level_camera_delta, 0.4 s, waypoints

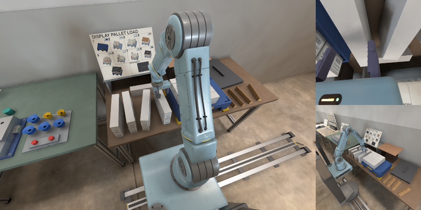R -5 581 524, 0 100 0, -95 0 -31, 65. Base. Camera 771, 0 80 60, 100 0 0

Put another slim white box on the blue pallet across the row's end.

R502542501500500500500 B500500500
